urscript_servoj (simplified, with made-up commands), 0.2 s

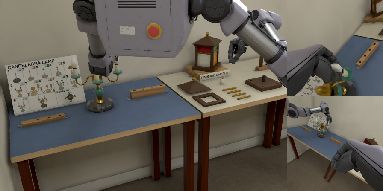R joints 4 47 129 83 -83 -6, 395 -256 376, -21 25 -94, 66 75 5, 0, tips 15 41 124, 21 52 125, 5 49 125, -12 41 60, -27 39 55. L joints 26 12 86 -2 -78 20, 608 395 293, 0 1 -100, -92 -38 0, 25, tips 16 -26 124, 22 -65 126, 5 -66 125, -12 -41 58, -27 -38 54. Torso joints 710. Base. Camera -1037 -350 831, 86 31 -40, 32 -95 -5
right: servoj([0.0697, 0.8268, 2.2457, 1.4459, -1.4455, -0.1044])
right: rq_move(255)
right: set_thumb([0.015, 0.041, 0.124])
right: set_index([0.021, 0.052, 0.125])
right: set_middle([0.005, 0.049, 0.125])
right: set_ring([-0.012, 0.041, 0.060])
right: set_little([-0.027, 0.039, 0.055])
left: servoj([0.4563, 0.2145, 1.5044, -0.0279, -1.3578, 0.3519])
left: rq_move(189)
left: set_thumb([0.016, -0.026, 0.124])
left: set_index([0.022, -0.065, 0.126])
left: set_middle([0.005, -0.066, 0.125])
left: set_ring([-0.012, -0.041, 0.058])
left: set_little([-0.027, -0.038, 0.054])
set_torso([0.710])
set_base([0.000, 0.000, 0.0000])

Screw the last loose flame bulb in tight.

right: set_thumb([0.016, 0.045, 0.123])
right: set_index([0.021, 0.049, 0.124])
right: set_middle([0.005, 0.049, 0.124])
right: set_ring([-0.011, 0.041, 0.060])
left: servoj([0.4511, 0.3553, 1.5240, 0.4234, -1.3380, -0.1138])
left: rq_move(228)
left: set_thumb([0.016, -0.039, 0.121])
left: set_index([0.021, -0.057, 0.123])
left: set_middle([0.005, -0.059, 0.123])
left: set_ring([-0.011, -0.041, 0.057])
left: set_little([-0.027, -0.039, 0.052])
set_base([0.000, 0.000, 0.0001])
